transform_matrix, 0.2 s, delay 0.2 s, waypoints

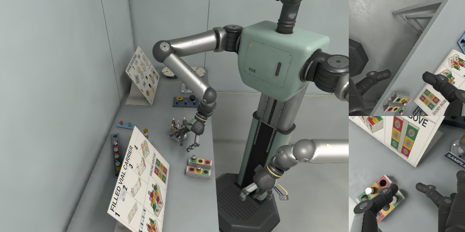R 442 -142 970, 58 -1 -82, -1 -100 0, 33, tips 0 -26 145, 23 92 137, 0 25 146, -23 90 139. L 452 238 983, 43 -18 -88, 87 -18 46, 54, tips 0 37 133, 23 -102 129, 0 -35 134, -23 -103 129. Base. Camera 1001 470 1808, -49 -61 -62, -77 63 -1
right matrix: 0.815 -0.014 0.579 0.442 -0.009 -1.000 -0.011 -0.142 0.579 0.003 -0.815 0.970; gripper: 0.033; thumb: 0.000 -0.026 0.145; index: 0.023 0.092 0.137; middle: 0.000 0.025 0.146; ring: -0.023 0.090 0.139
left matrix: 0.246 0.869 0.430 0.452 0.966 -0.183 -0.184 0.238 -0.081 0.460 -0.884 0.983; gripper: 0.054; thumb: 0.000 0.037 0.133; index: 0.023 -0.102 0.129; middle: 0.000 -0.035 0.134; ring: -0.023 -0.103 0.129
base: 0.000 0.000 0.000

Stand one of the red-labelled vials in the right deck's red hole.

right matrix: 0.818 -0.073 0.570 0.495 -0.060 -0.997 -0.042 -0.235 0.572 0.000 -0.821 1.007; gripper: 0.041; thumb: 0.000 -0.031 0.145; index: 0.023 0.103 0.129; middle: 0.000 0.028 0.146; ring: -0.023 0.102 0.130
left matrix: 0.246 0.869 0.430 0.452 0.966 -0.184 -0.181 0.237 -0.078 0.460 -0.885 0.983; gripper: 0.055; ring: -0.023 -0.102 0.129
